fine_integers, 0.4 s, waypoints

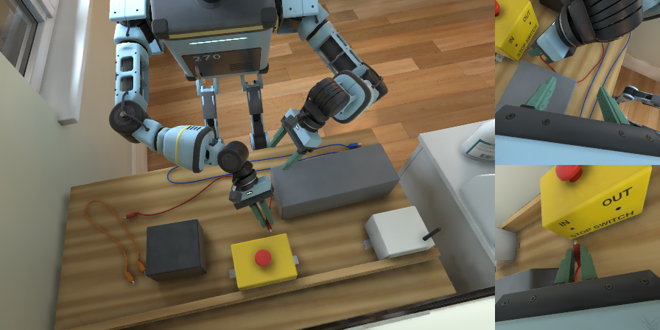R 664 89 52, 64 35 -68, 12 -93 -36, 12. L 514 143 155, 19 -57 -80, -95 -31 0, 72. Base. Camera 964 61 869, -51 -1 -86, 8 99 -6
66445,8930,5171,-25779,186,-9768,1155,51417,14286,15487,21679,-15751,7198,7200,0,0,0

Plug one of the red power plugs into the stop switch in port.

67458,9050,5371,-25743,192,-9800,41,51475,14313,15538,21678,-15750,7198,7200,0,0,0
